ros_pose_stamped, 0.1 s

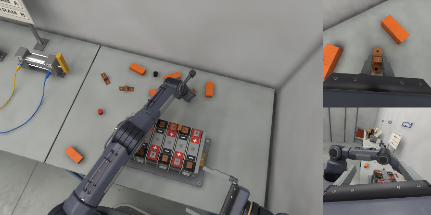R 306 -122 382, 4 99 -14, 92 2 38, 110. L 785 45 21, 50 -25 -83, -45 -89 0, 23. Base. Camera 164 -43 1099, 41 15 -90, 42 -91 4
right_pose: {position: {x: 0.3058, y: -0.1222, z: 0.3816}, orientation: {x: -0.431, y: -0.619, z: -0.553, w: 0.353}}
right_gripper: {position: 0.1100}
left_pose: {position: {x: 0.7847, y: 0.0446, z: 0.0213}, orientation: {x: 0.931, y: -0.221, z: 0.283, w: 0.066}}
left_gripper: {position: 0.0234}
base: {forward: 0.0000, left: 0.0000, turn_left: 0.000}

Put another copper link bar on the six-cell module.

right_pose: {position: {x: 0.3053, y: -0.1222, z: 0.3818}, orientation: {x: -0.431, y: -0.620, z: -0.553, w: 0.352}}
left_pose: {position: {x: 0.7717, y: 0.0478, z: 0.0564}, orientation: {x: 0.922, y: -0.258, z: 0.279, w: 0.077}}
left_gripper: {position: 0.0000}
